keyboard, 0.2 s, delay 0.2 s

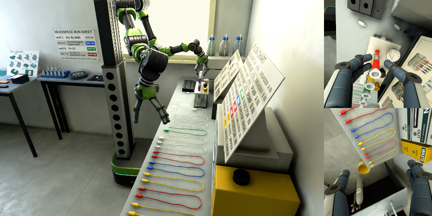R -62 434 719, 13 95 -29, 86 -26 -45, 126, tips 0 -75 146, 12 74 147, -12 74 147. L 295 552 1592, -3 100 -7, 100 3 -1, 26, tips 0 22 146, 12 -21 147, -12 -21 147. Base. Camera 757, -2 47 88, 100 3 0

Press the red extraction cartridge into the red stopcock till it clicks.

L> a1 r31 w1
